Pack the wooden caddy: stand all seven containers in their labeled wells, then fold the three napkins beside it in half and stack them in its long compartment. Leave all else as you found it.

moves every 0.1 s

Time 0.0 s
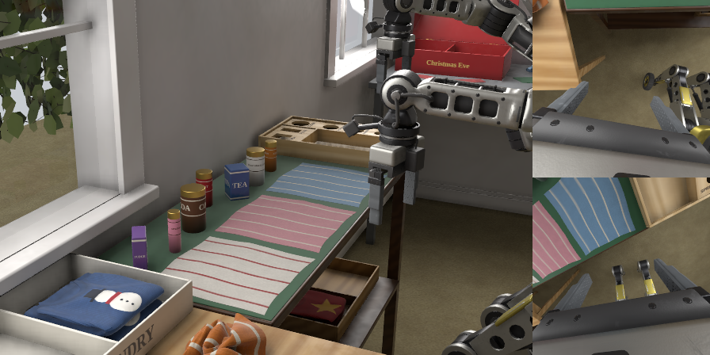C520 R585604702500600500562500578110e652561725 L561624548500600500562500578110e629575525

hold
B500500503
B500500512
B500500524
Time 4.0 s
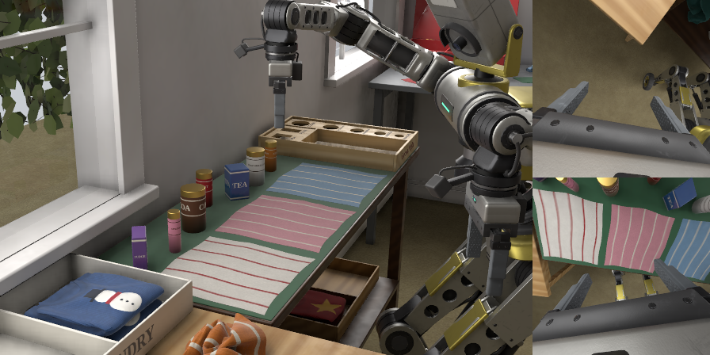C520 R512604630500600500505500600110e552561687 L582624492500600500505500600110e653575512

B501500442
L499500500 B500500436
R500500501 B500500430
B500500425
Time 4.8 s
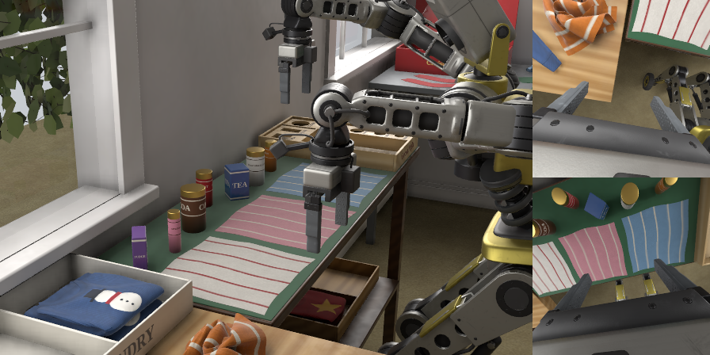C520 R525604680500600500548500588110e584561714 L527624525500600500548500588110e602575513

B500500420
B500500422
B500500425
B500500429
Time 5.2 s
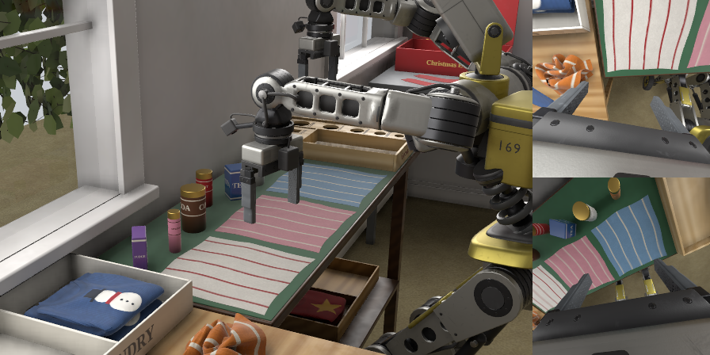C520 R540604703500600500567500574110e606561722 L506624552500600500567500574110e575575522

B500500434
B500500440
B500500446
B500500453
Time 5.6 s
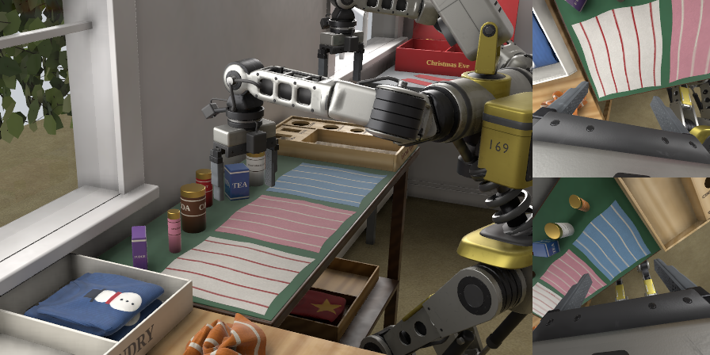C520 R555604718500600500579500561110e624561724 L494624575500600500579500561110e556575534

L500500499 B500500462
R499500499 B500500471
L500500499 B500500479
B500500488
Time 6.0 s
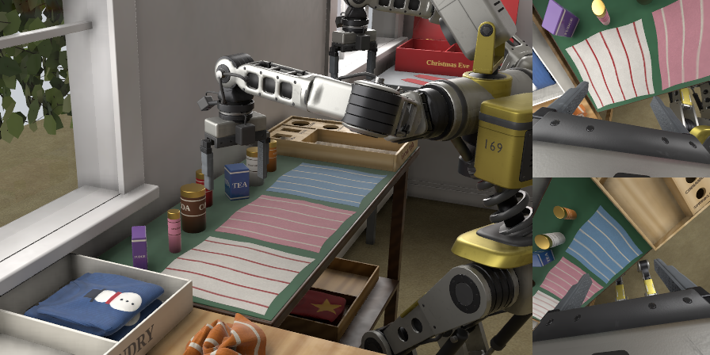C520 R562604723500600500584500554110e633561724 L491624586500600500584500554110e548575542

L501500499
hold
hold
hold
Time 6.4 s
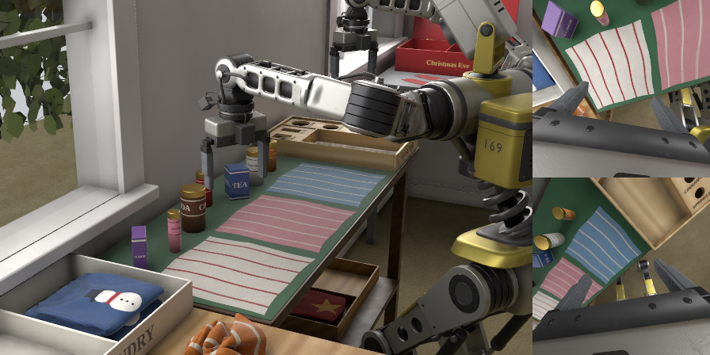C520 R562604724500600500584500554110e633561724 L491624586500600500584500554110e548575542

L491501498501502500496
L481503496502505501488
L469505495503508502500
L460506494503510502491
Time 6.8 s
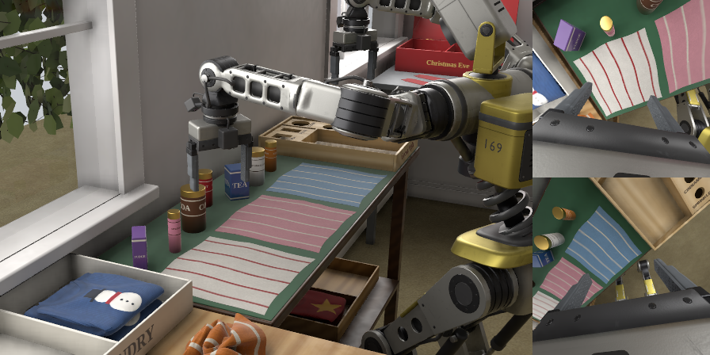C520 R562604724500600500584500554110e633561724 L481625584498600504589500547089e544577543

L453507492504512502500
L450508491504513502491
L448508491504513503500
L448508492505513503490
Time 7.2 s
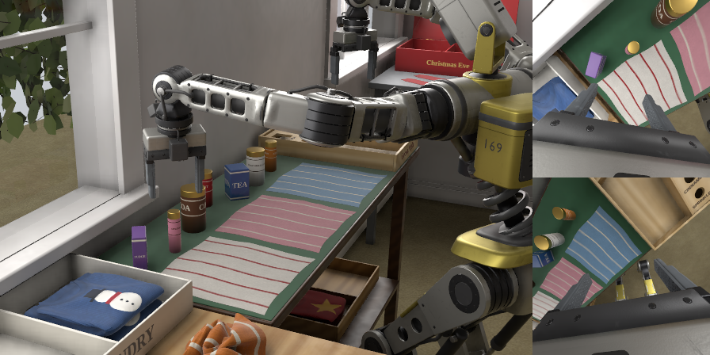C520 R562604724500600500584500554110e634561724 L459629581497599511596500529070e530582550

L452512493505512502500
L458519494504510502493
L469526498502507501500
L481530502501505501497
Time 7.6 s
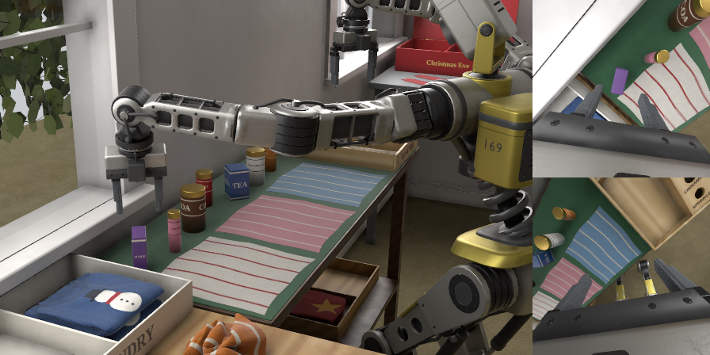C520 R562604724500600500584500554110e634561724 L443638579498599517599499515060e516590562

L490526503
L496518502
L499510501
L500503501
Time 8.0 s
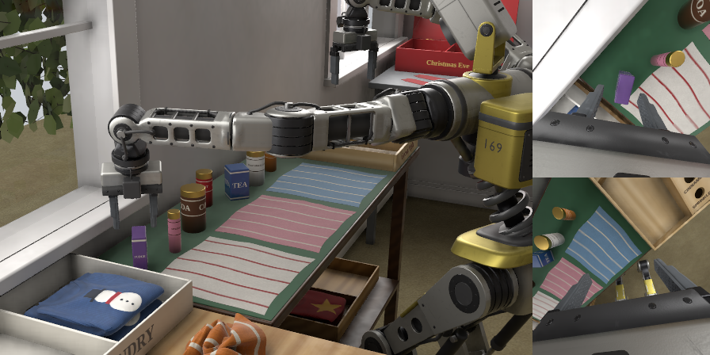C520 R562604724500600500584500554110e634561724 L441645580498599517599500514060e515592565

hold
hold
L502506502500500500496
L503512504
L502515505500499500496
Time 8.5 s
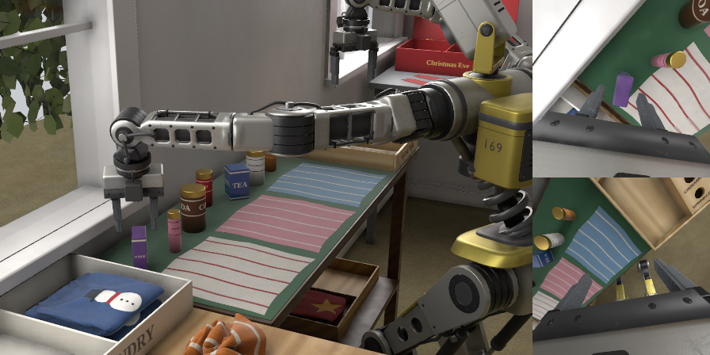C520 R562604724500600500584500554110e634561724 L442647581497599517599500514056e515592564

L501515504
L501515503500500500496
L500514502
L500512502
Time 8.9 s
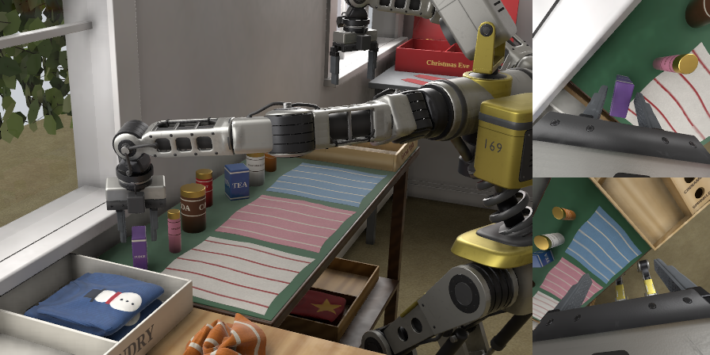C520 R562604724500600500584500554110e634561724 L442654582497599517599500515048e515592564

L500510502
L500506501
hold
L500500500500500500497
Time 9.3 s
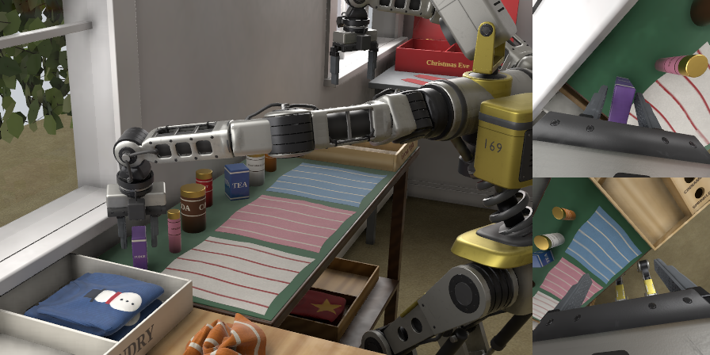C520 R562604724500600500584500554110e634561724 L442657583497599517599500515048e515593564

L500500500500500500496
hold
L500500500500500500496
hold
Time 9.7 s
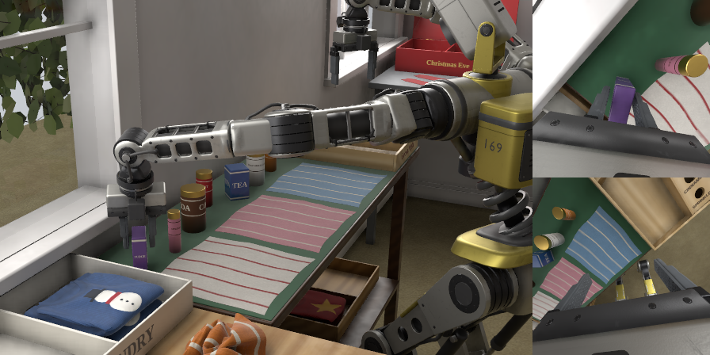C520 R562604724500600500584500554110e634561724 L442657583497599517599500515040e515593564

L500500500500500500496
hold
L500500500501500500496
hold
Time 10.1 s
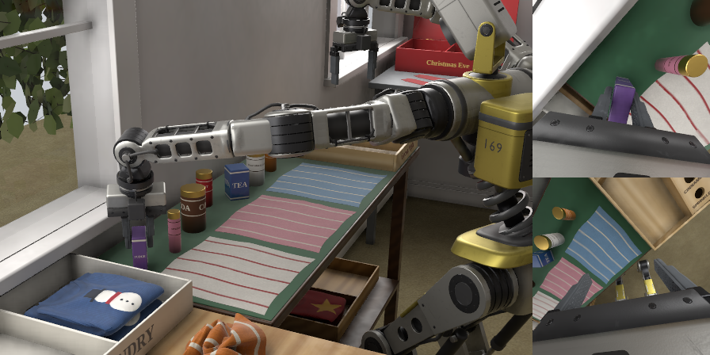C520 R562604724500600500584500554110e634561724 L442657583497598517599500515032e515593564

L500500500500499500496
hold
L500500500500500500496
hold
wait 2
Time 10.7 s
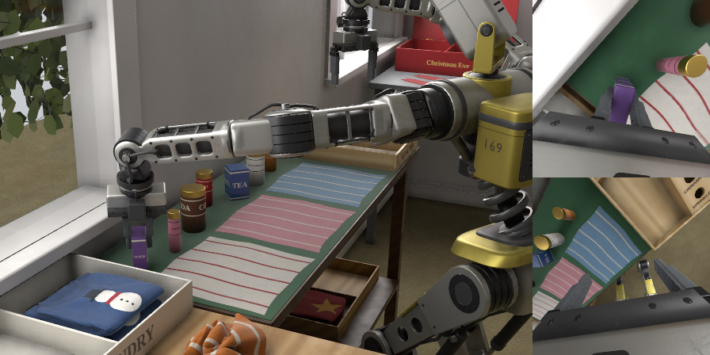C520 R562604724500600500584500554110e634561724 L442657583497598518599500515028e515592564

L499491500
L499482500
L500472500
L501465500
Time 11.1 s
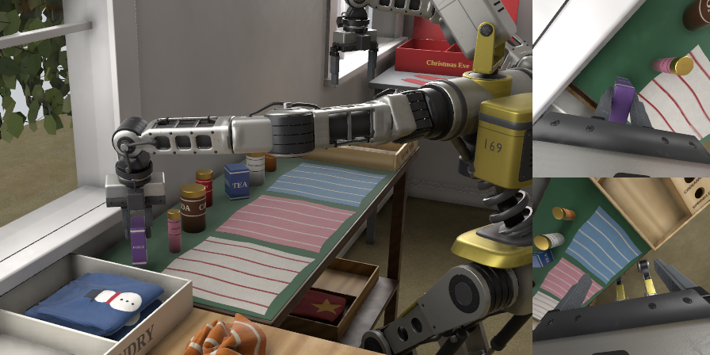C520 R562604724500600500584500554110e633561724 L442650583497598518599500515028e515592564

L501462500
L501462502
L504463508499498500500
L508466515499496500500
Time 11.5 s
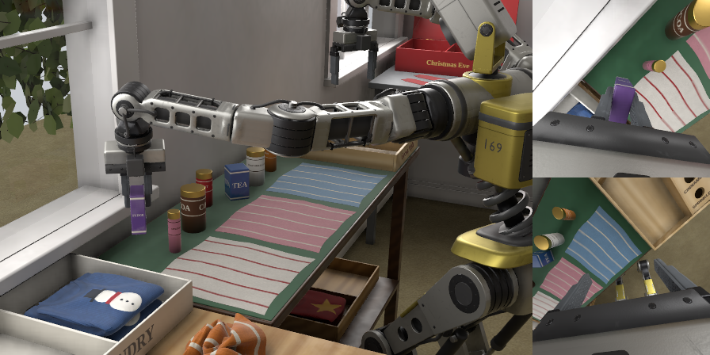C520 R562604724500600500584500554110e633561724 L443633584497599517599500517028e515591564

L515477527500493500500
L522490537501491500500
L526497542501490500500
L527500544500489499500
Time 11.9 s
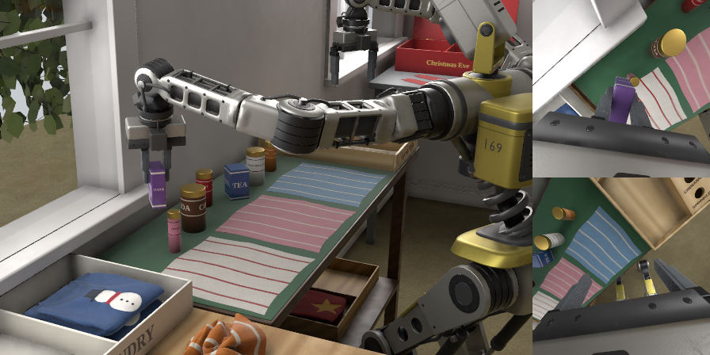C520 R562604724500600500584500554110e633561724 L452627599494599516596501529028e519588560

L527501545500489499500
L526501545501489500500
L526500544501489500500
L526500544501489499500
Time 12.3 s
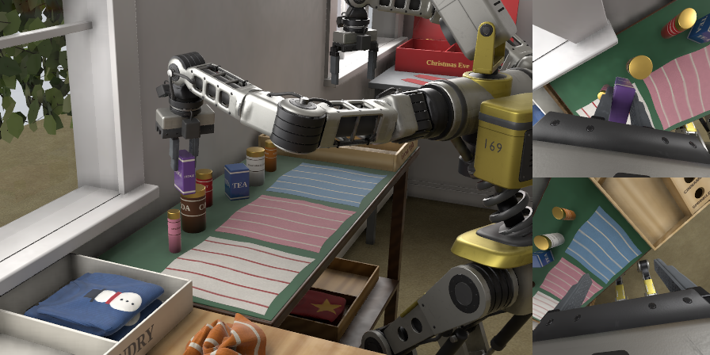C520 R562604724500600500584500554110e633561724 L463627618492599515590501545028e518588560

L526500543500489499500
L526500542500489500500
L523500539501490500500
L520500534501492500500
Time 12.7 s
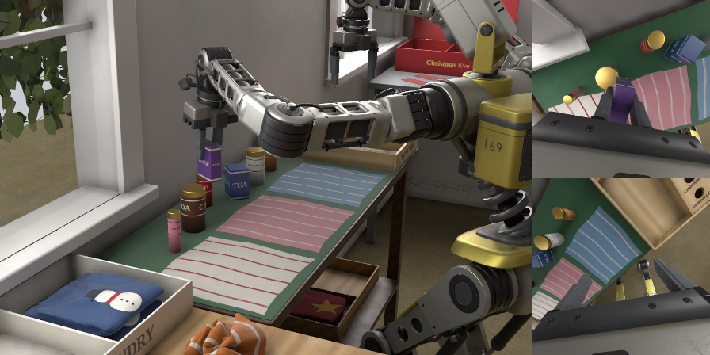C520 R562604724500600500584500554110e633561724 L474627636490599514581501558028e513592567

L515500525500494500500
L510499516500496500500
L505499508
hold
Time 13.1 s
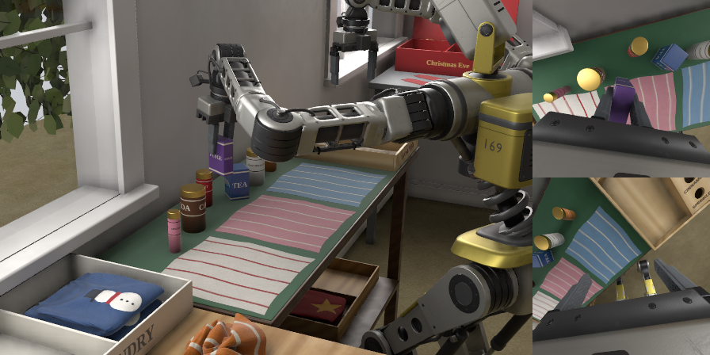C520 R562604724500600500584500554110e633561724 L479627644488598513577501563028e510596573

L500500500
hold
hold
B500500495
B500500485
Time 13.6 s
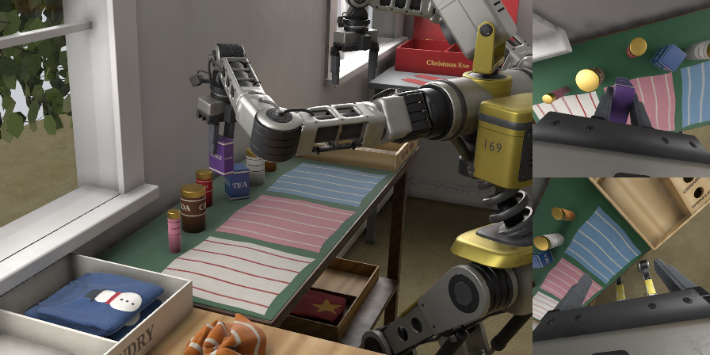C520 R563604724500600500585500553110e634561724 L479627645489598514578500562028e509596573

B500500474
B500500464
R501500501 L500500501 B500500455
B500500447
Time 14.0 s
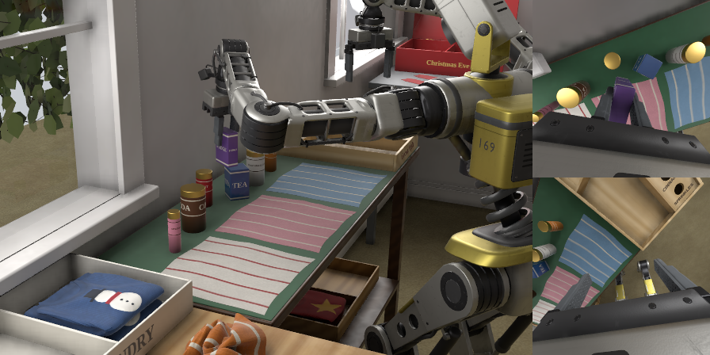C520 R575604731500600500590500543110e644561723 L482627663491598515585500553028e504596586

L501499501 B500500440
B500500433
B500500428
R501500500 L500500501 B500500424
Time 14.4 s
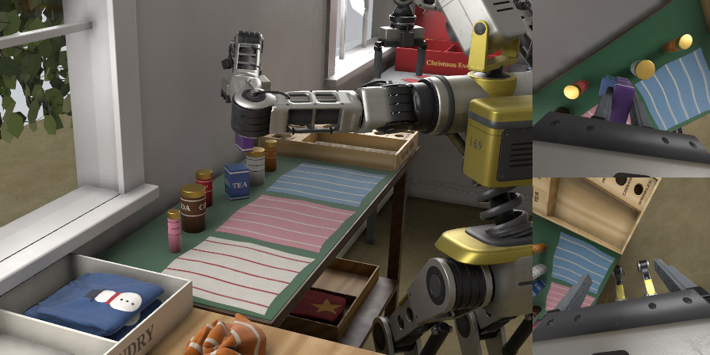C520 R598604740500600500597500523110e663561718 L493627693494598516594500534028e498596612

B500500422
B500500421
B500500422
B500500424
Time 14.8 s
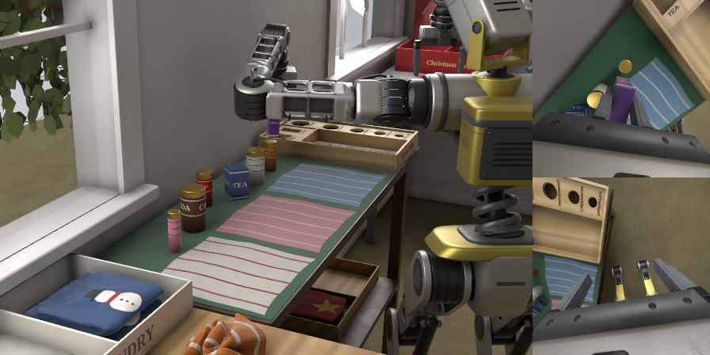C520 R626604744500600500600500500110e684561707 L513627724498598517599500510028e498596644

B500500428
B500500433
B500500439
B500500446
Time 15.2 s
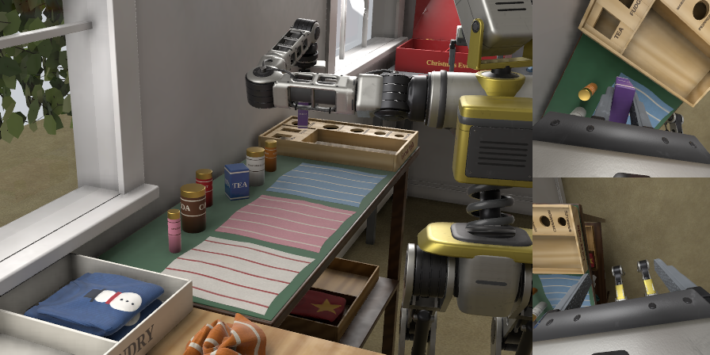C520 R649604742500600500598500480110e699561694 L534627745501598517600501491028e504596670

R499500500 L500499499 B500500454
B500500464
L499499499 B500500474
B500500484
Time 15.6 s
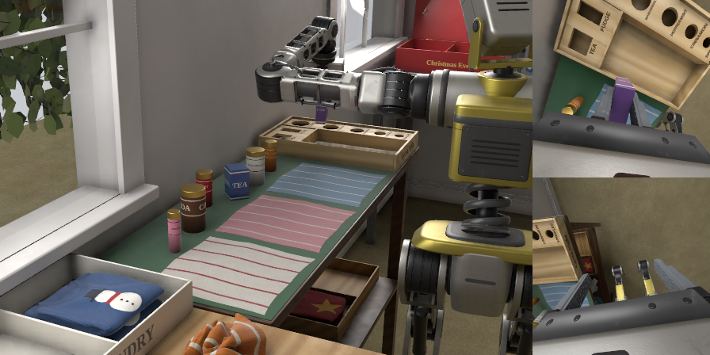C520 R661604740500600500595500470110e706561686 L546627753503598517598501481028e510596684

R499500500 L499500499
B501500499
L499500500 B503500501
B505500500
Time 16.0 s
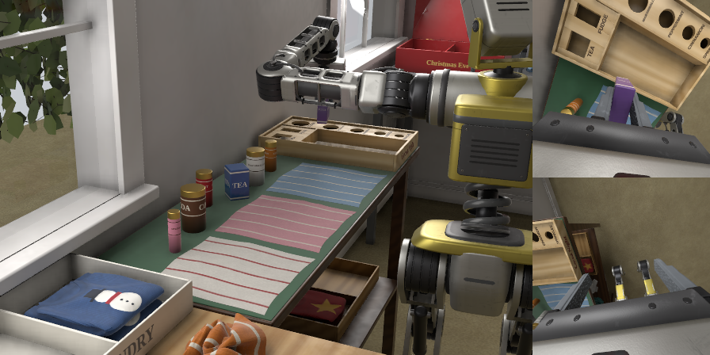C520 R661604740500600500595500469110e706561685 L547627754503598517598500480028e511596685

B507500500
B509500500
B510500500
B510500500
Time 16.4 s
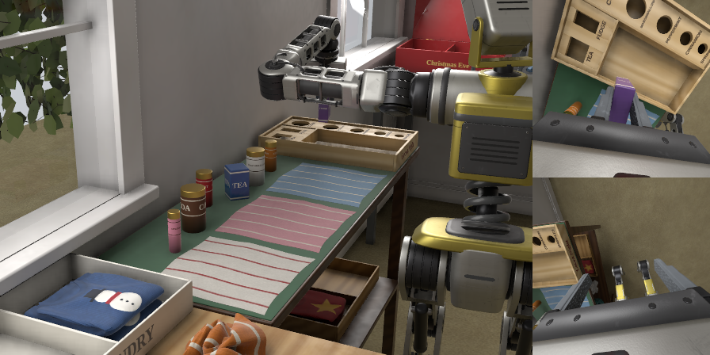C520 R662604744500600500595500469110e708561689 L548627758503598517598500480028e512596689

B509500500
B508500500
B508500500
B507500500
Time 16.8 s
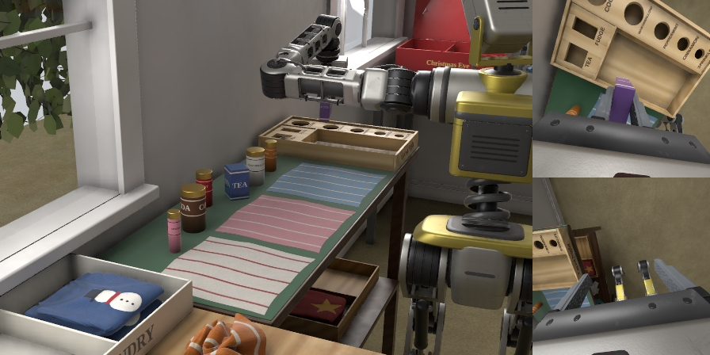C520 R663604748500600500595500469110e709561693 L549627762503598517598500480028e513596692

B505500500
B503500500
hold
hold
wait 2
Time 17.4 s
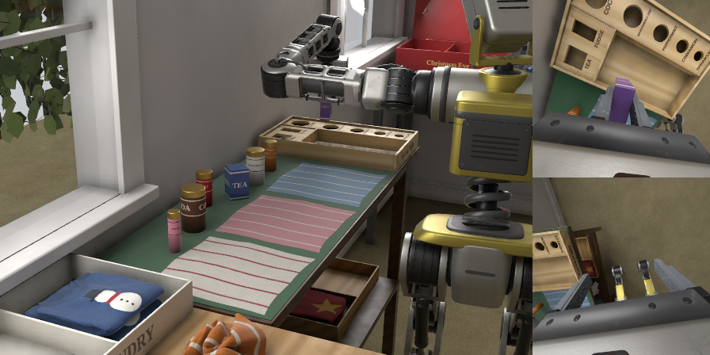C520 R664604749500600500595500469110e709561694 L549627763503598517598500480028e513596694

hold
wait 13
L498500503500497500500
L496501506500493500500
L494502509500490500500
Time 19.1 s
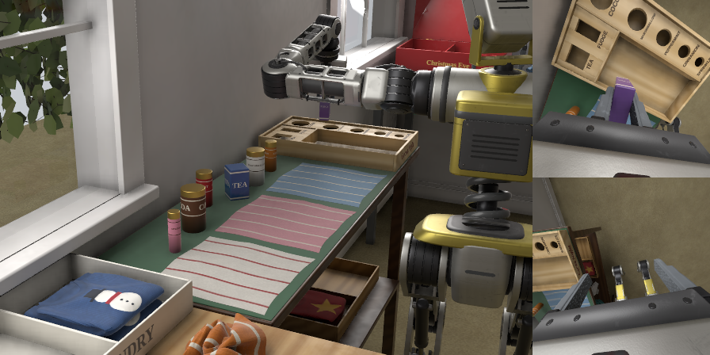C520 R664604749500600500595500469110e709561694 L548628764502598517599500487028e514596695

L492502511500487500500
L490503513500484500500
L489503515500483500500
L489503515500482500500
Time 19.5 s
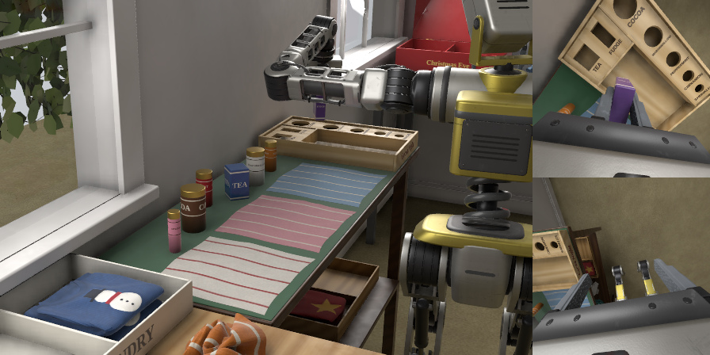C520 R664604749500600500595500469110e709561694 L544629770498599517599500511028e516599699

L489503515500482500500
L489503515501483501500
L490503515501483501500
L490503515500482500500
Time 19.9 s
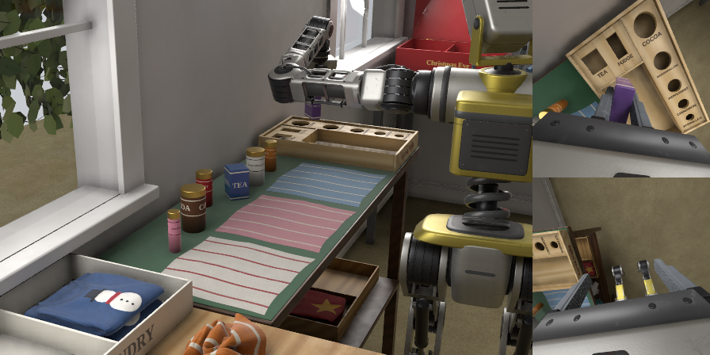C520 R664604749500600500595500469110e709561694 L539631777493598516593500537028e519601704

L489503515500482500500
L489503515500483500500
L489503515500483500500
L489503514500483500500
